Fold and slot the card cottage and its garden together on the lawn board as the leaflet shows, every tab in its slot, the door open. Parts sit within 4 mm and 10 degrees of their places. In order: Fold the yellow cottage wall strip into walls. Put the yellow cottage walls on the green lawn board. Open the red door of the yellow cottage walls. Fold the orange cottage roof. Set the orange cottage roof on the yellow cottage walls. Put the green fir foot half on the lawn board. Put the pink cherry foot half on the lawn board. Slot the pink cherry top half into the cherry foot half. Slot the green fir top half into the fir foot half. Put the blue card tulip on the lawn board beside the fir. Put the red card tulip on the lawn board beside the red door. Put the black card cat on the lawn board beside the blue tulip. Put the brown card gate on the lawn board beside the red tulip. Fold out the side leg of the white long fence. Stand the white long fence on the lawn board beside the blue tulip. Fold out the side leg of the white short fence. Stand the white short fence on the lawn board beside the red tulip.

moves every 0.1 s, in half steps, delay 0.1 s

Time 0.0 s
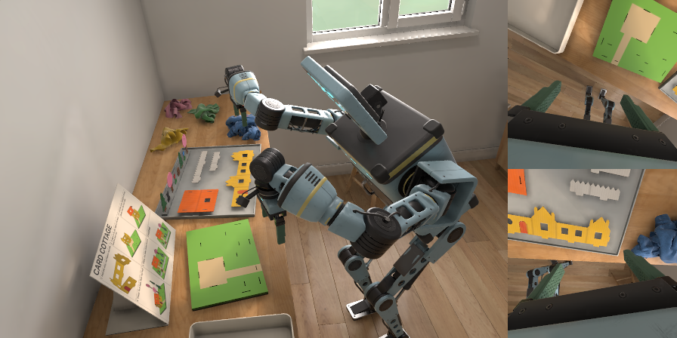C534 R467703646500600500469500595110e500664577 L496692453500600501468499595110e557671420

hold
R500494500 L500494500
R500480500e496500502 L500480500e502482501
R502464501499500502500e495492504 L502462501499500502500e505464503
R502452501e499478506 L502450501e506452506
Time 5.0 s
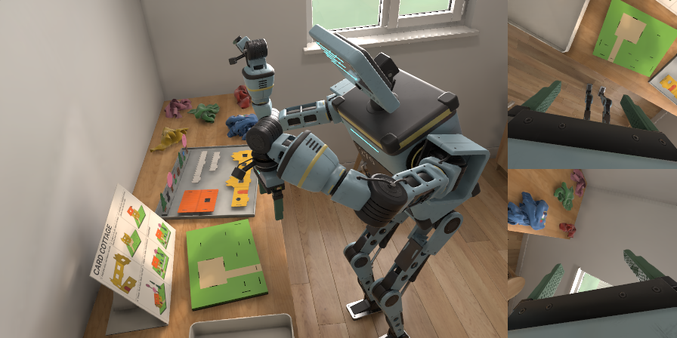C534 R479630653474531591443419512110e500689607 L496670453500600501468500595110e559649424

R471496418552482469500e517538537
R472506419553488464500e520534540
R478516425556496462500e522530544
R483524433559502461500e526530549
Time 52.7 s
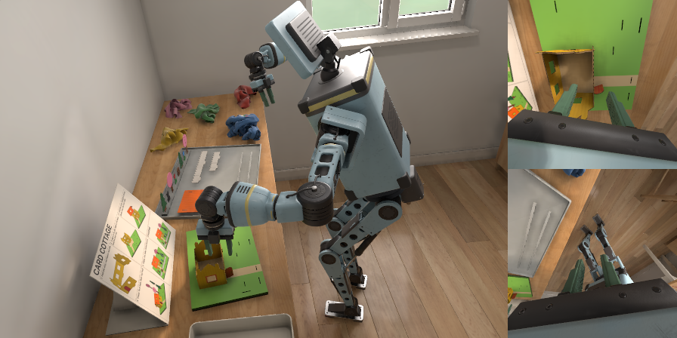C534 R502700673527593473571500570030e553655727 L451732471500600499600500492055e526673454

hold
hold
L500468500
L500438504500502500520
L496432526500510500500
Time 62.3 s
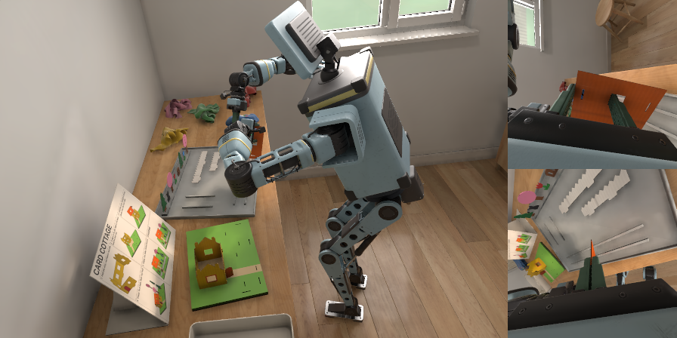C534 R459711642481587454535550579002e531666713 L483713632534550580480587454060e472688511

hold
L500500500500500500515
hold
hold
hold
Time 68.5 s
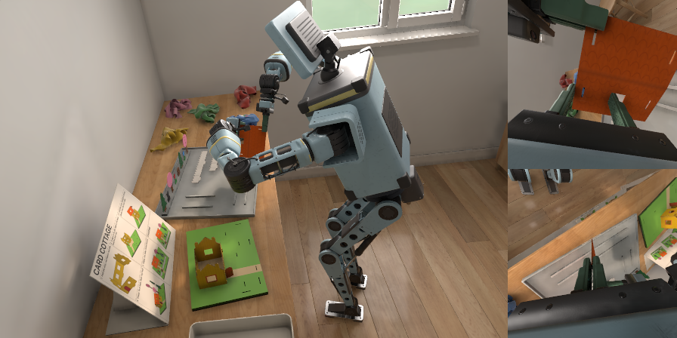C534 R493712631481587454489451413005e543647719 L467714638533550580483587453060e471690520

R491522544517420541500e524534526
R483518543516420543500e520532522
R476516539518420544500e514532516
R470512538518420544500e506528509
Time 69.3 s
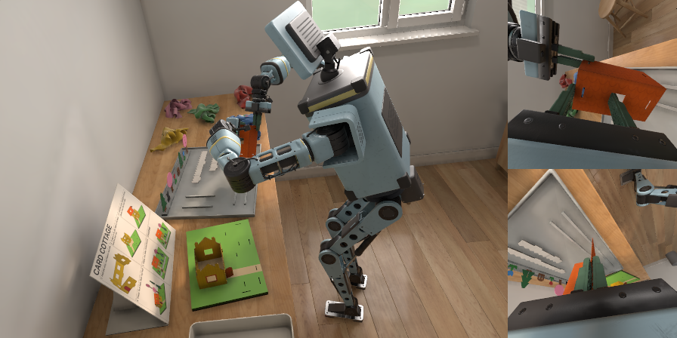C534 R480718648482587454596506474005e547661724 L467714638533550580483587453060e471690520

R448490503518416547500
R451492496518418544500
R454482488518420544500
R459480482516424543500
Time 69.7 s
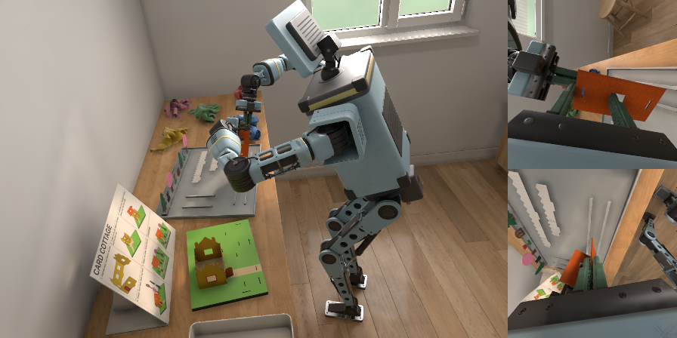C534 R471716648482587454589534529005e542663721 L467714638533550580483587453060e471690520

R469484481512438533500e473496479
R481488486510458522500e482496487
R491492492506478513500e489498491
R498496496501492506500
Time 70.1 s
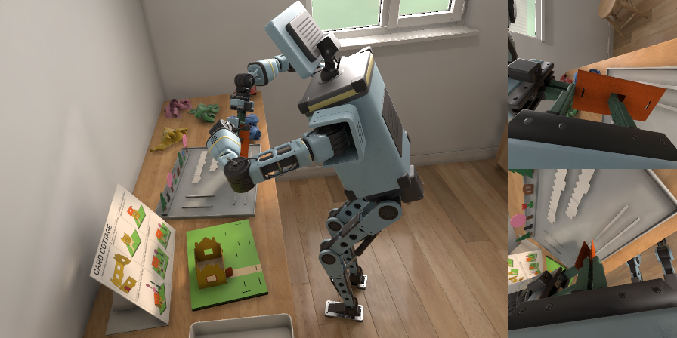C534 R465713644482587454561547564005e536664717 L467714638533550580483587453060e471690520

hold
hold
hold
hold
hold
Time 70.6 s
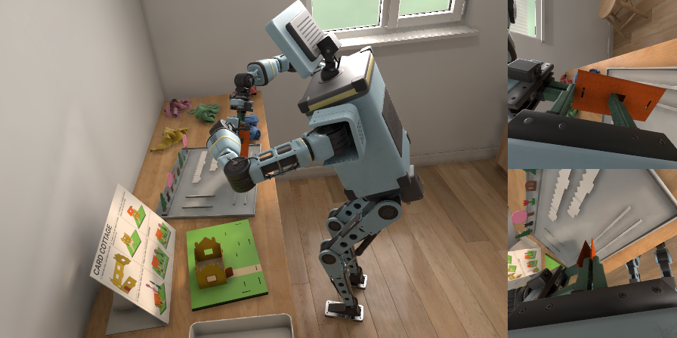C534 R465713644481587454559548565005e536664716 L467713638533550580483587453060e471690520

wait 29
R506504506498514492500
R513510513493532481500
R524514518488552474500 L500500500
R535518519486568465500
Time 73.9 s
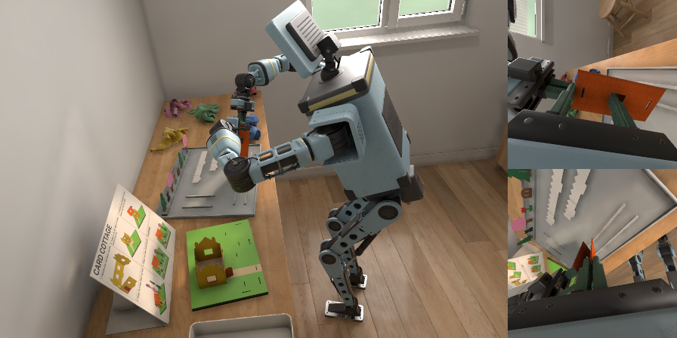C534 R467714646482587454573544552005e538664719 L467713638533550580483587453060e471690520

R541516514485574460500e530488521
R543514510485574460500e531488522
R530508505488550474500e520490513
R513504501495520490500e508498505
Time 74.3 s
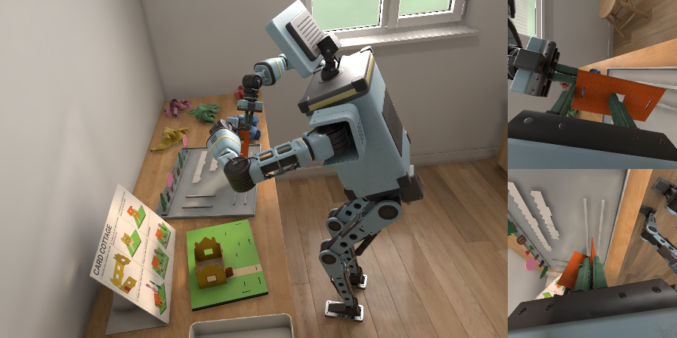C534 R474717648481587454597525507005e543662722 L467713638533550580483587453060e471690520

hold
hold
R517502499495528485500
R534504495489554472500
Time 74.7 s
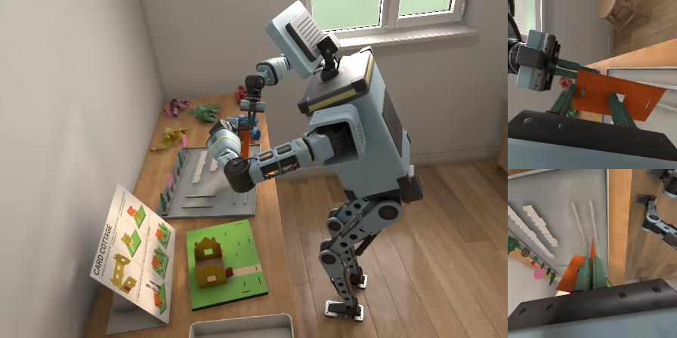C534 R476718648481587454598520497005e545662723 L467714638533550580483587453060e471690520

R532504494489550472500
R520502494493534481513
R509500496496518491500
hold
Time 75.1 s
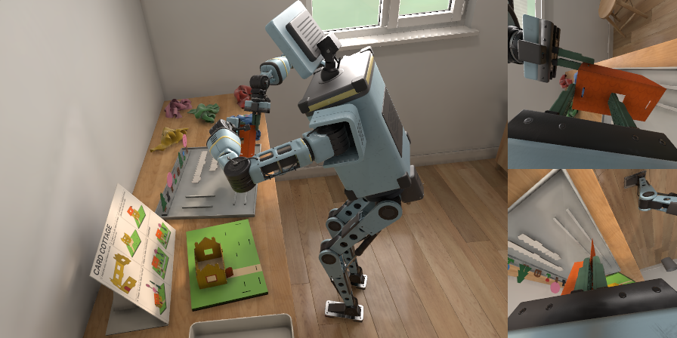C534 R482718647481587454593500462012e548660725 L467713638533550580483587453060e471690520

hold
R501496503
R506478513
R510458522e523480509
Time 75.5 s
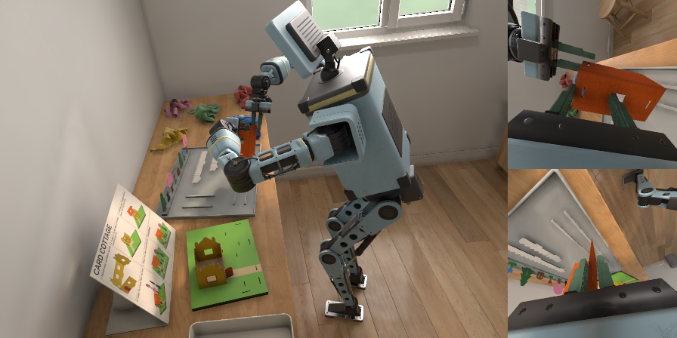C534 R483717648481587454592500461018e549660726 L467714638533550580483587453060e471690520

R510454522e524480510
R507464519e517484506
R505480510e511494505
Re505500503
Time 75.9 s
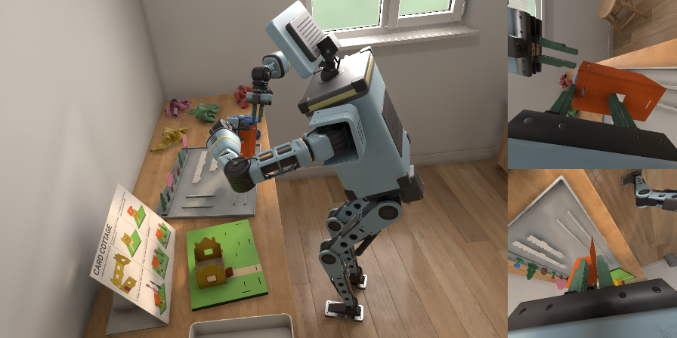C534 R485709652481587454592500461018e553657727 L467713638533550580483587453060e471690520

hold
hold
hold
hold
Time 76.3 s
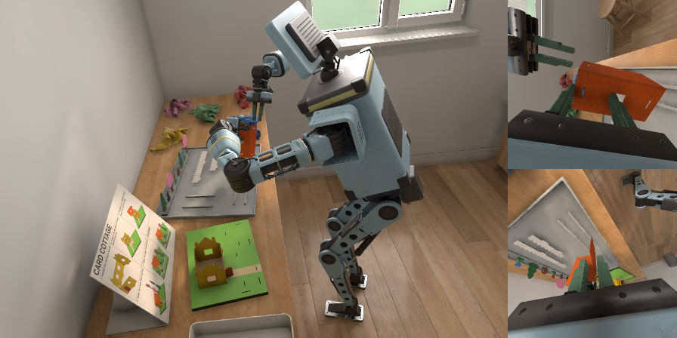C534 R485708652481587454592500461018e553657727 L467713638533550580483587453060e471690520

R514500523512498496513 L498498492494502506500
R529500548525496490500 L495492478487508513500
R543496567537494485500 L490482459478516524500
R551496577546494484500e514462497 L487478440469522535500
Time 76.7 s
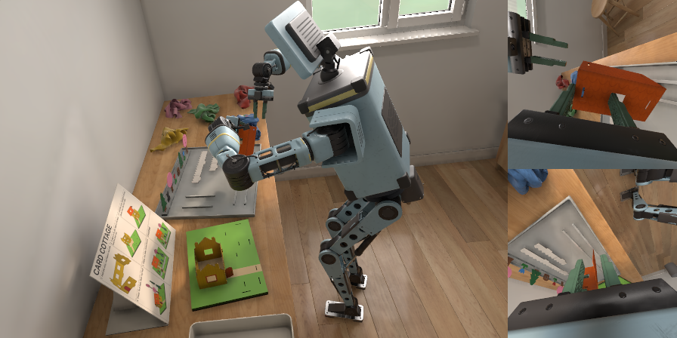C534 R489709659486593465593500463031e555655728 L467712635533557575475582449060e470687520

R550494576544494485500e517464499 L482470423461528544500
R543494567537494485500e513474498 L478466414456532548500
R532496551528496489500 L479466416458536549500
R521498534520498494500 L480470426464542546500e504430498
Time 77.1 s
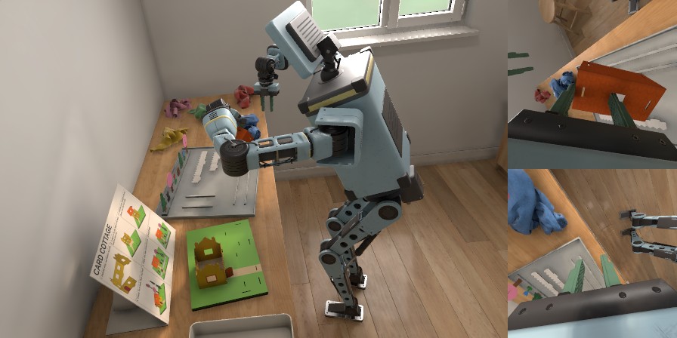C534 R499707674498600493595500468031e558648728 L463705618522585548440551438060e469671518

R510498518510498495500 L484482443475552536500
L492490460486564527500
L496498472493572519500
L496500476495574516500
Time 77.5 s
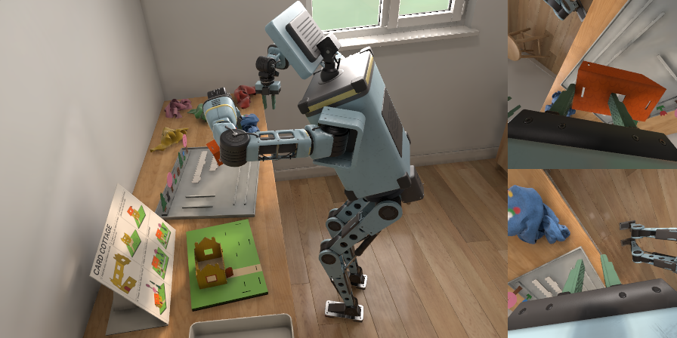C534 R501707678500600500595500469031e559647728 L460702607514595527409523466060e470661517

L498502477496574514500
L497500479498576515500
L497500479498576515500e499494509
L496500476496574514500e501492503
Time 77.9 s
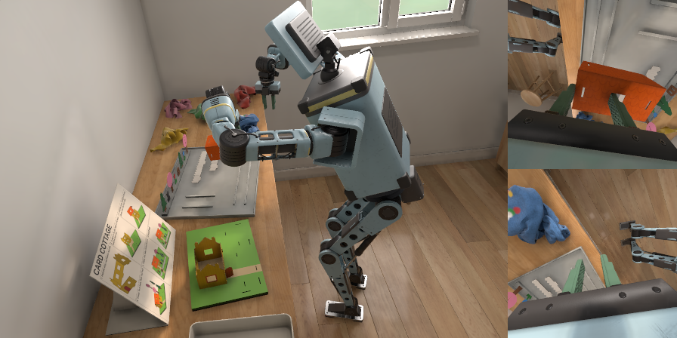C534 R501707678500600500595500469031e559647728 L459702601515598515405511528060e469661519

L495500478496574514500e500496504
L495502478496574514500e500498500
R500500500 L495500478497576517500
L495500478497574517500
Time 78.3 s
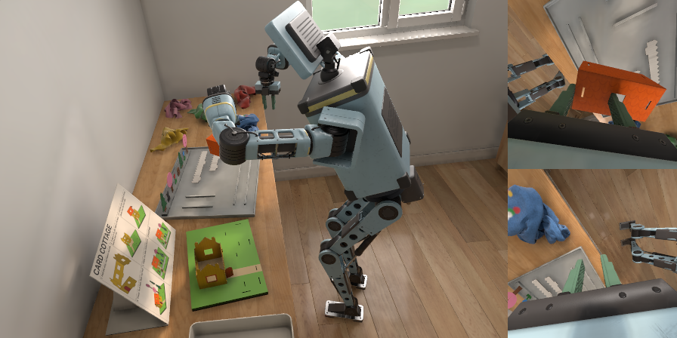C534 R501707678500600500595500469031e559647728 L458702597510599506429504570060e469661520

L492500479497572517500
L490500478495570520500
L488494474495562535500
L485488472499552547500
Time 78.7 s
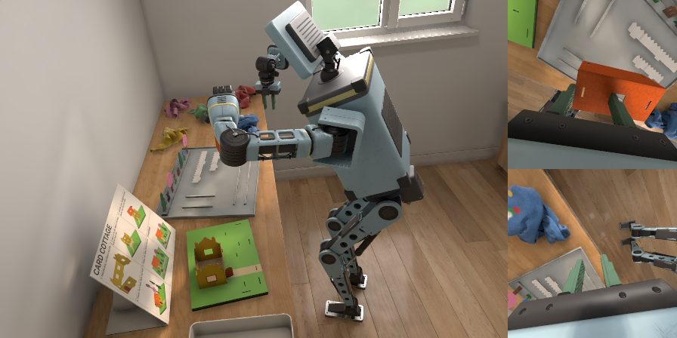C534 R501707678500600500595500469031e559647728 L457702592496600500475499597060e470661517

L483484471501546555500
L481482470501542562500e522488434
L481480467503538563500
L484480462504536559500
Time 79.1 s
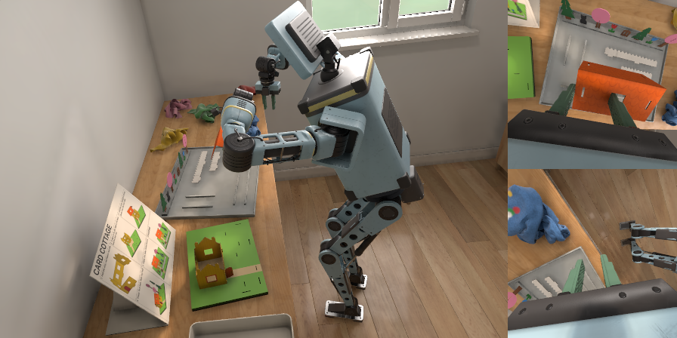C534 R501707678500600500595499469031e559647728 L453698585455589509511496599060e473658506

L489490446503526544500
L493500425503512530500
L496510404502498515500
L499516388500490504500
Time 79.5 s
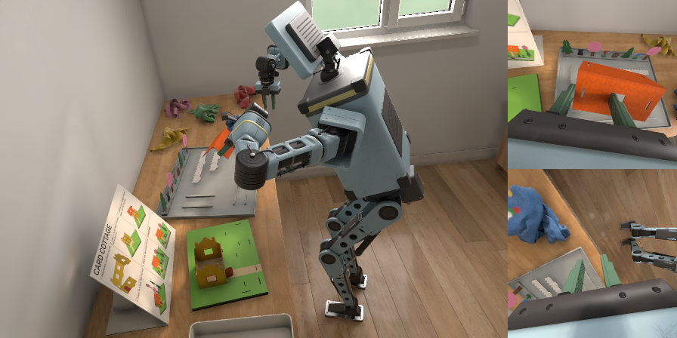C534 R501707678500600500595500469031e559647728 L450697571433571519527500596060e483662486

L498520381498486499500
L494520388499486497500
L496512431
R500500500 L498504477
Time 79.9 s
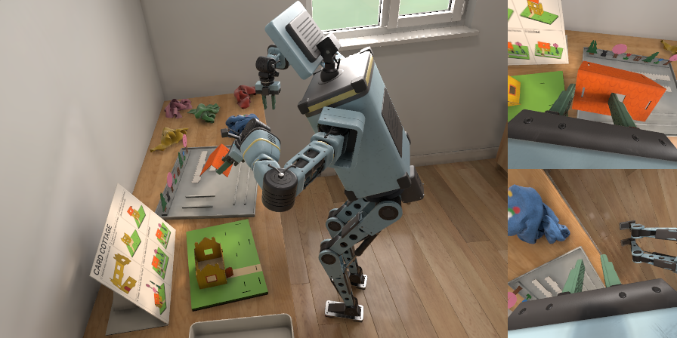C534 R501707677500600500595500469031e559647728 L450701546431572513518500598060e505668464

L499500502500498500500
hold
L500500500
hold
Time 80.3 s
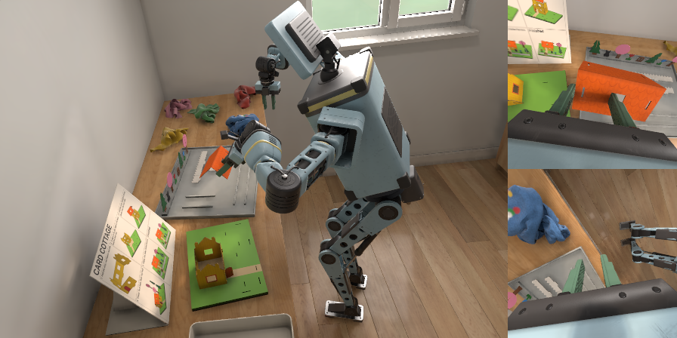C534 R501707678500600500595500469031e559647728 L450701546431572512517500598060e505668464

hold
hold
L491504473500498500500
L480508441500494500500
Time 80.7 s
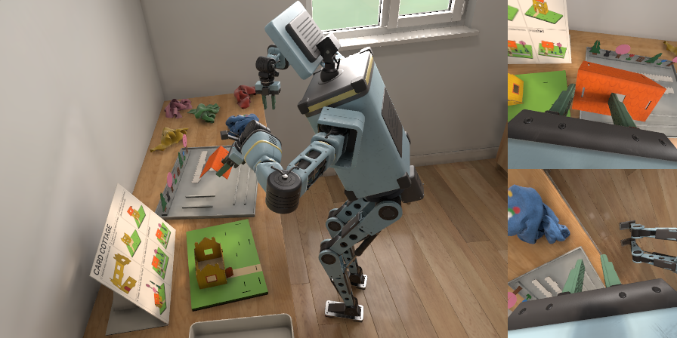C534 R501707678500600500595500469031e559647728 L450701546431572512517500598060e505668464

L474512416501490498500
L474516402499488497500
L481518394498488499500
L492520391500488500500
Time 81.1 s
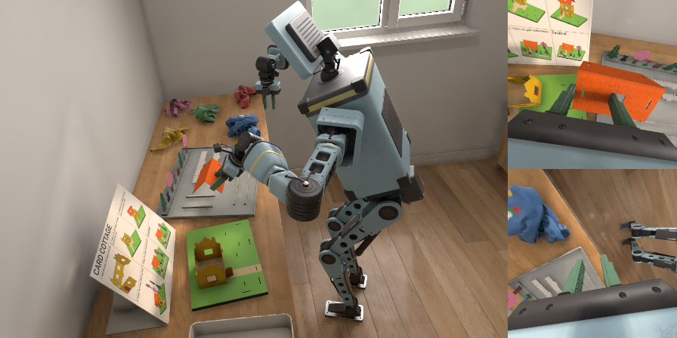C534 R501707677500600500595500469031e559647728 L444704526431572507510500600060e518670457

L501518388500488500500e594514474
L510518386500486500500e592516481
L513518388500486500500e587512488
L513520388500486500500e579504495
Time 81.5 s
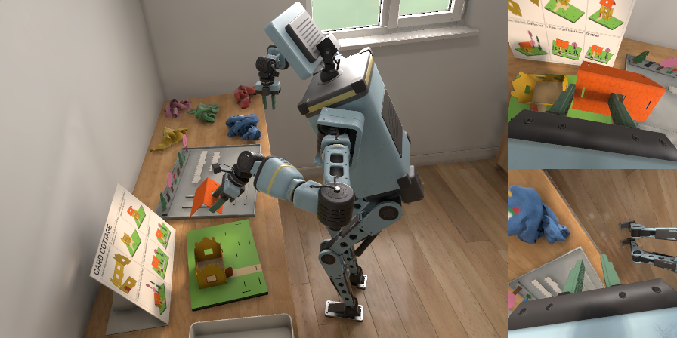C534 R501707677500600500595500469031e559647728 L445708498431572499499500600060e544673451

L513524388499486497500e569504498
L515520389498486499500e563502501
L515518389500486500500e556506504
L512518397500488500500e545502504
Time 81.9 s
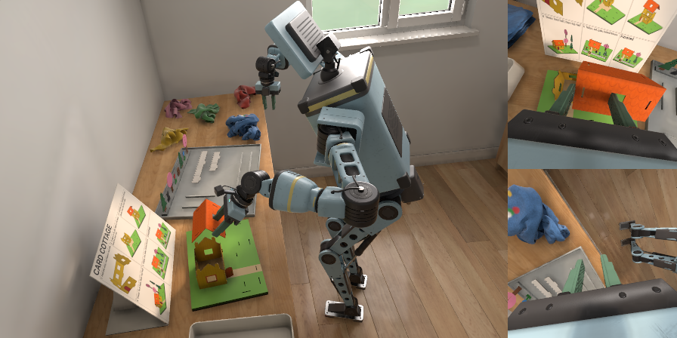C534 R501707677500600500595500469031e559647728 L448713477432573493490500599060e555673451

L507530424500490500500e527502502
L501538453e506500501
L497542479e500506500
L496534495
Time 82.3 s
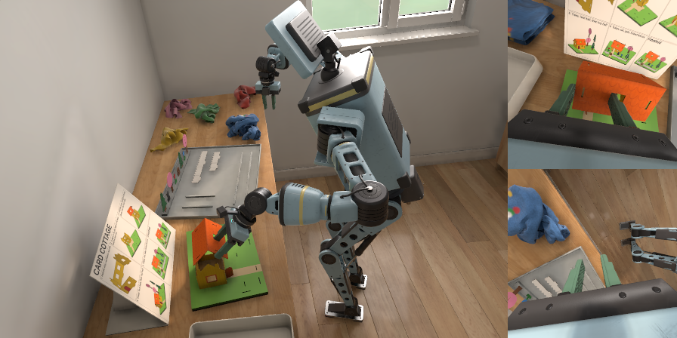C534 R501707677500600500595500469031e559647728 L449721462432573489484500599060e562674451

L497520501
L500506500
hold
hold
hold
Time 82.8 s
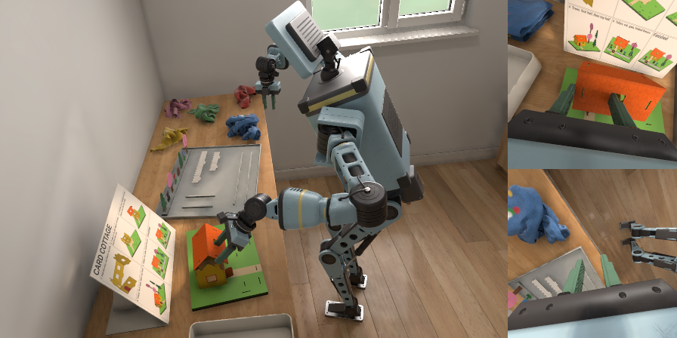C534 R501707677500600500595500469031e559647728 L449723462432573489484500599060e561674451

L498502499500498496500
L497506498501498491500
L493510496501498487500
L493512496502498485500
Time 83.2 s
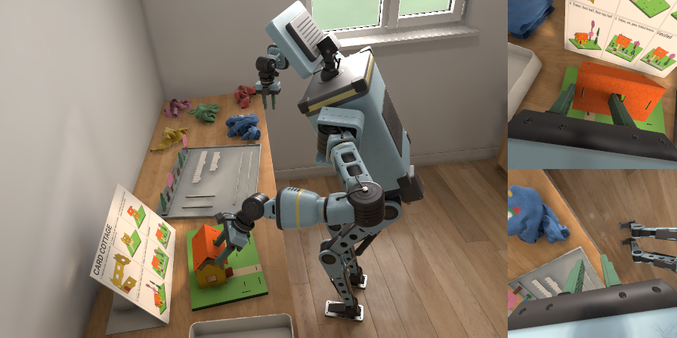C534 R501707677500600500595500469031e559647728 L448725461437577489483500599060e558673451

L494516499503500488500
L497520501501500494500
L501520498
L500518500
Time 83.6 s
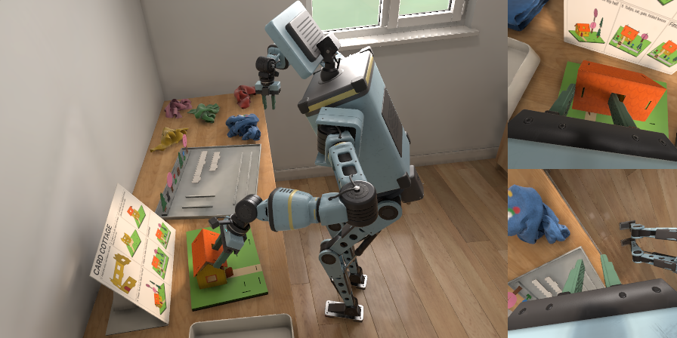C534 R501707677500600500595500469031e559647728 L448728461442581489482500598060e554673451

L500516500
L500510500
L500504500
hold
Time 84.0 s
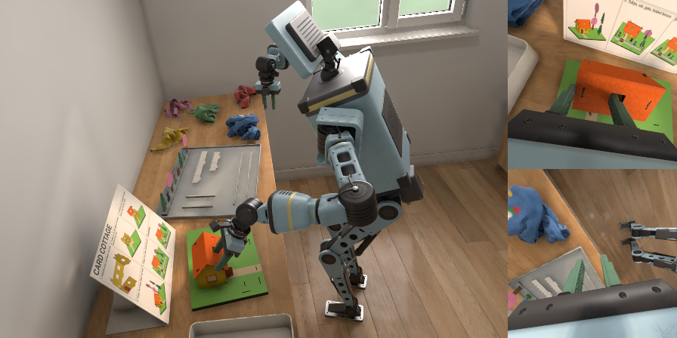C534 R501707677500600500595500469031e559647728 L448731461441580489482500598060e554672451

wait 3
L502504501
L504508500
L503510499500500504500
L500514500499500509500
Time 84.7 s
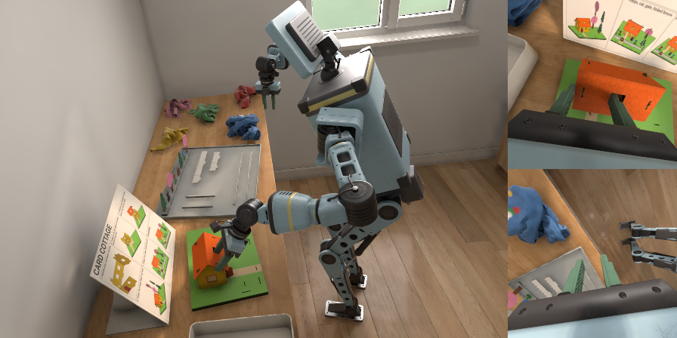C534 R501707677500600500595500469031e559647728 L448732461441580489482500598060e554672451

L497514501498500511500e512510500
L496512500497500512500e509512501
L497510501498502511500e506510501
L500508500499502506500
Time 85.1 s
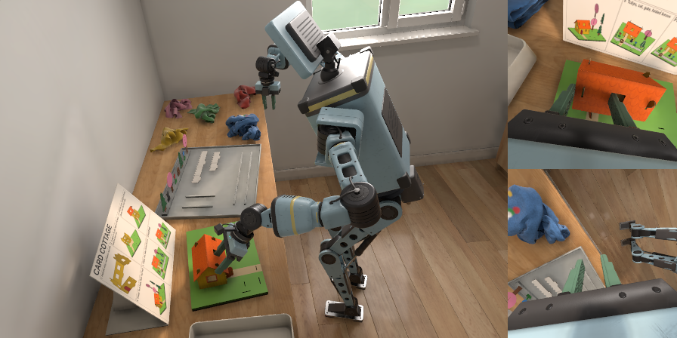C534 R501707677500600500595500469031e559647728 L448734461435575488482500598060e556674451

L500508500
L500506500501500498500
hold
hold
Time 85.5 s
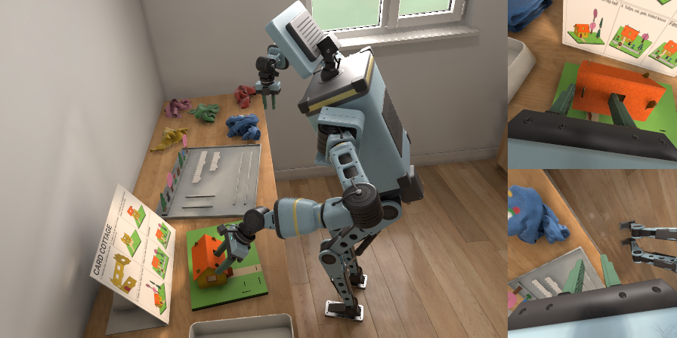C534 R501707678500600500595500469031e559647728 L447735461432572488483500599060e557675451

L500506500499500497514
L500506500499500497513
L500504500501500498500
hold
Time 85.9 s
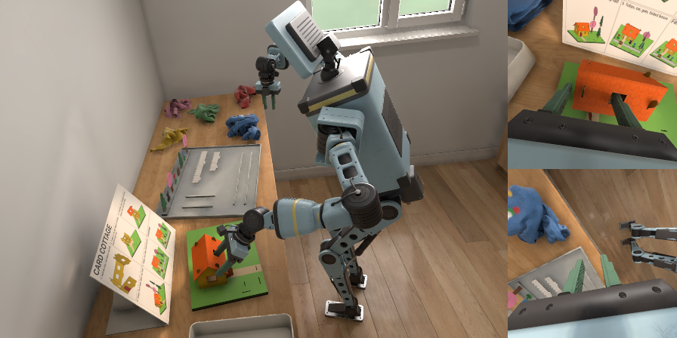C534 R501707677500600500595500469031e559647728 L447735461433573488483501599073e557675451

L509492501
L520478503
L529468506
L531466510501496498500
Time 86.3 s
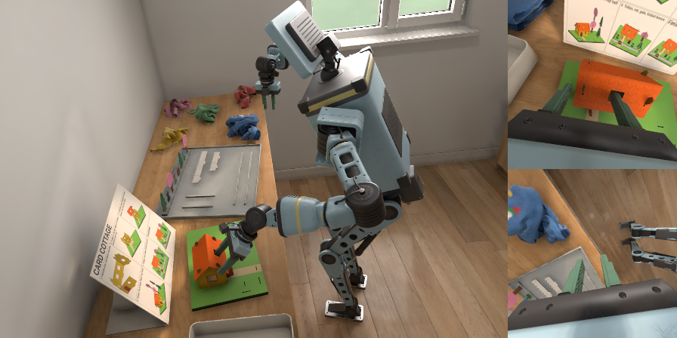C534 R501707677500600500595500469031e559647728 L451731462433573488483500598073e561674451

L530472521506488494460e517502503
L528482538510480487460e497508501
L529490560517466480463
L531492583524454473500
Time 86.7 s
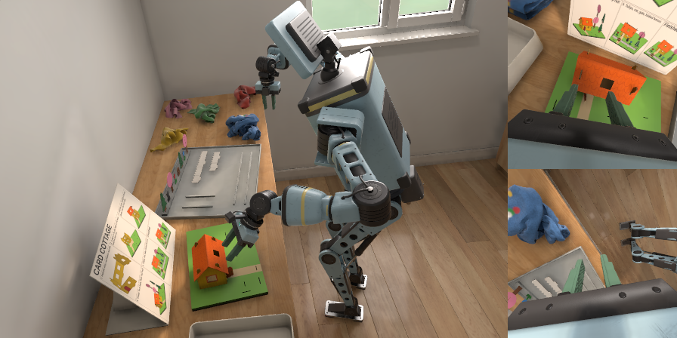C534 R501707677500600500595500469031e559647728 L458727470442580484467495594038e561674451

L533494595527446467500
L537494600528442466500e398500501
L538494601528442466500e398500509
L537492603528442466500e397492514
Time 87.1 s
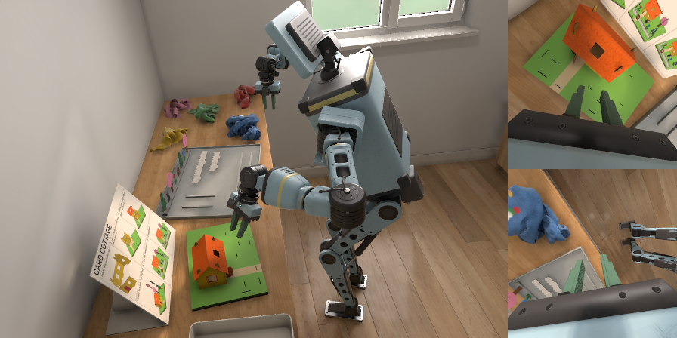C534 R501707677500600500595500469031e559647728 L464725489466593484434489574030e547674451

L536492602527446465500e404490518
L531490594524450468500
L525494577520458475500
L518496554515470483500
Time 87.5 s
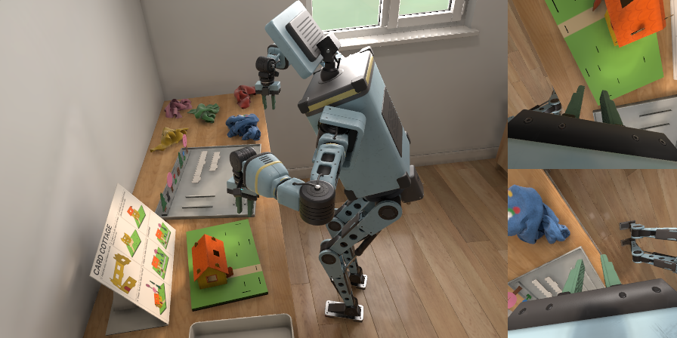C534 R501707677500600500595500469031e559647728 L472723510494600494409497541030e527672454

L511496532511482490500
L505498515
hold
hold
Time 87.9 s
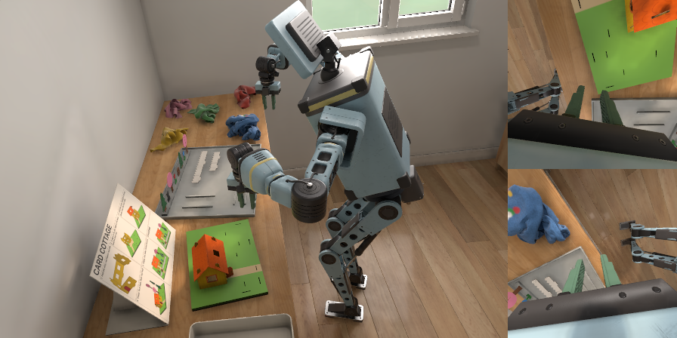C534 R501707677500600500595500469031e559647728 L474723516500600500405500531030e522671456

hold
B500500502
B500500507
B501501515
B502502524
